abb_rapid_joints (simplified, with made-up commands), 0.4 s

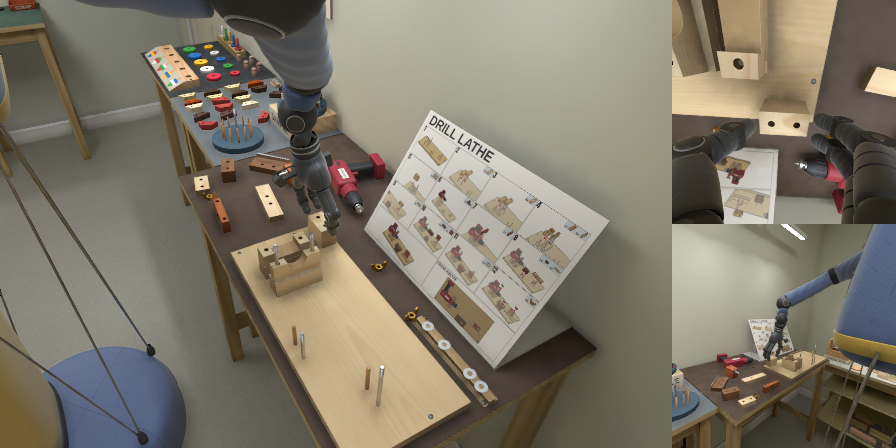R joints 90 53 -124 111 -53 -21 57, 671 -356 86, 17 -2 -99, 6 100 -1, 75, tips 0 -49 176, 15 48 178, -15 48 178. Torso joints 938. Base. Camera 244 -1098 749, 41 66 -63, 85 -53 0
MoveAbsJ [89.9,53.0,-123.9,111.3,-52.9,-20.5,56.8], v10, fine, tool0;
g_MoveTo 75.0;
Set_thumb [0.0,-49.2,176.4];
Set_index [15.2,48.3,177.9];
Set_middle [-15.2,48.4,177.9];
Set_torso [937.7];
Set_base [0.0,0.0,0.0];

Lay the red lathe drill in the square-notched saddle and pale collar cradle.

MoveAbsJ [94.7,49.4,-124.5,110.8,-56.3,-15.6,50.1], v150, fine, tool0;
g_MoveTo 64.1;
Set_thumb [0.0,-45.1,176.2];
Set_index [15.2,44.4,178.3];
Set_middle [-15.2,44.5,178.4];
Set_torso [933.1];
